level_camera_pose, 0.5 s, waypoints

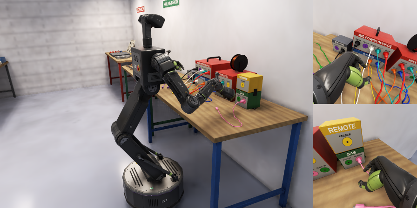R 502 553 1582, 20 76 62, 95 1 -31, 19, tips 15 23 124, 15 71 125, 6 44 74, -10 40 66, -22 39 60. L 216 436 2108, 62 62 -47, -61 0 -79, 18, tips 15 -23 124, 15 -70 125, 6 -43 74, -10 -40 66, -22 -39 60. Base. Camera 1457, -2 34 94, 100 5 0
R626638645520576562595501469019t500500500i500500500m500500500r500500500l500500500 L554609777562562453439500421018t500500500i500500500m500500500r500500500l500500500 B500500500

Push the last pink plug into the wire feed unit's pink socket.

R608649642494574567600501509018i500499500
